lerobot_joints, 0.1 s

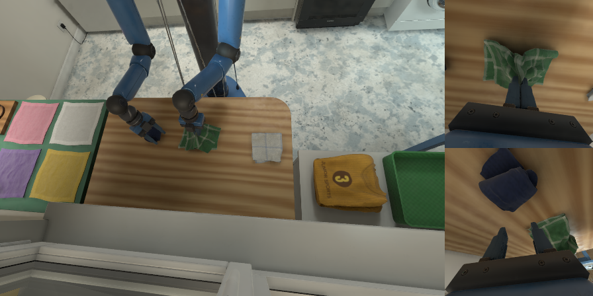R joints 3 3 103 23 -94 -59, 500 -146 210, 21 38 -90, -87 49 1, 50. L joints -25 11 101 -2 -106 18, 476 41 224, 10 -1 -99, 11 99 0, 6. Torso joints 673. Base. Camera 812 276 1028, -31 -14 -94, -8 99 -12
{"right_j1.pos": 2.5, "right_j2.pos": 3.3, "right_j3.pos": 103.4, "right_j4.pos": 23.3, "right_j5.pos": -94.0, "right_j6.pos": -58.5, "right_grip.pos": 53, "left_j1.pos": -24.9, "left_j2.pos": 10.5, "left_j3.pos": 100.8, "left_j4.pos": -2.1, "left_j5.pos": -105.9, "left_j6.pos": 18.1, "left_grip.pos": 7, "t1.pos": 672.6, "forward.pos": 0.0, "left.pos": 0.0, "turn_left.pos": 0.0}

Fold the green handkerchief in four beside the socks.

{"right_j1.pos": 2.5, "right_j2.pos": 3.3, "right_j3.pos": 103.4, "right_j4.pos": 23.3, "right_j5.pos": -94.0, "right_j6.pos": -58.5, "right_grip.pos": 53, "left_j1.pos": -24.6, "left_j2.pos": 10.6, "left_j3.pos": 99.5, "left_j4.pos": -1.5, "left_j5.pos": -105.4, "left_j6.pos": 18.5, "left_grip.pos": 6, "t1.pos": 672.6, "forward.pos": 0.1, "left.pos": 0.2, "turn_left.pos": 0.0}
